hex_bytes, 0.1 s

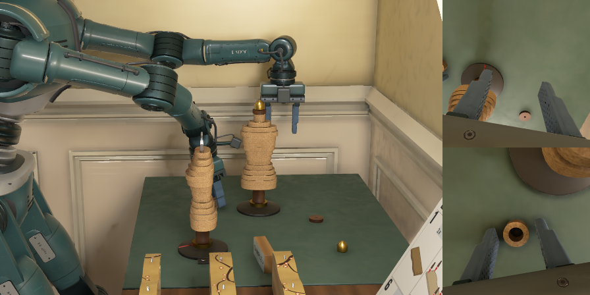R -14 625 1733, 23 97 11, 42 0 -91, 44. L 155 463 1818, 0 100 0, 100 0 1, 55. Base. Camera 644, 0 27 96, 100 0 0

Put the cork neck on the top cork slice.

800800800800800800C798008008008008008007EF800800800
